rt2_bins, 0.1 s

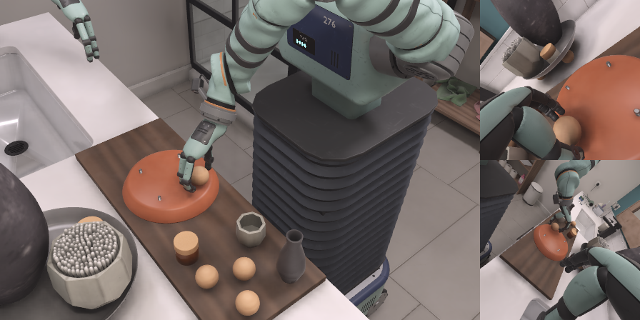R 481 -299 196, 0 0 -100, 7 100 0, 81, tips 13 -10 103, 18 89 104, 3 90 105. L 438 45 62, 0 0 -100, -94 -35 0, 49, tips 13 -8 105, 18 -70 105, 3 -70 105. Base. Camera 771 604 696, -45 -58 -68, -79 61 0

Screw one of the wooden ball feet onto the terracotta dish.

0 128 128 128 128 128 128 0 128 128 128 128 128 128 128 128 128 128 128 128 127 127 148 114 128 133 128 128 126 128 128 126 128 128 128 128
